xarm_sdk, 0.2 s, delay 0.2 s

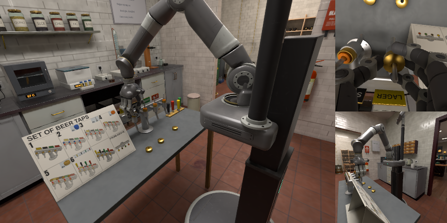R 567 225 1012, 0 0 -100, -13 99 0, 34, tips 0 -24 175, 30 9 173, 0 32 179, -30 9 173. Base. Camera -190 668 1392, 66 -62 -42, -70 -71 -6
arm.set_servo_cartesian([567.1, 225.1, 1012.0, 179.7, -0.1, -172.4])
arm.set_gripper_position(187)
arm.move_thumb(0.0, -24.4, 174.7)
arm.move_index(30.3, 8.7, 172.6)
arm.move_middle(0.0, 32.4, 178.9)
arm.move_ring(-30.3, 9.4, 172.6)
base.move(0.0, 0.0, 0.0)

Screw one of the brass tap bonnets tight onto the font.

arm.set_servo_cartesian([563.6, 228.0, 1012.7, 180.2, -0.1, -220.3])
arm.set_gripper_position(103)
arm.move_thumb(0.0, 3.6, 162.7)
arm.move_index(30.3, 8.0, 172.4)
arm.move_middle(0.0, 2.5, 169.9)
arm.move_ring(-30.3, 7.4, 172.6)
base.move(0.1, 0.0, 0.0)
